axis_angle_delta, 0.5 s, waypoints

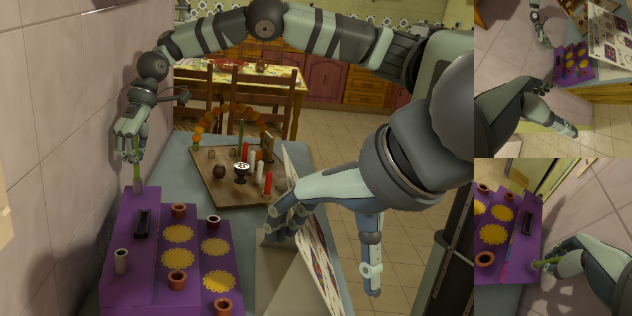R 603 -371 226, -8 1 -100, 78 62 -6, 6, tips 12 29 104, 17 47 105, 3 48 104, -11 44 102. L 546 203 378, 0 0 -100, -28 96 0, 81, tips 13 10 103, 18 -89 104, 3 -89 105, -11 -90 102. Base. Camera 770 446 614, -41 -81 -41, -91 41 8

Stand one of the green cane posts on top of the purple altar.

right position: 0.0 0.4 -0.2; rotation: -0.98 -0.20 0.00 3.9; gripper: 0.0; thumb: 0.1 1.1 -0.3; index: -0.1 -0.6 -0.2; middle: 0.0 -0.1 0.0; ring: 0.0 0.0 0.0
left position: 0.0 0.1 0.0; rotation: -0.83 0.56 0.03 0.1
base: 0.0 0.0 0.0
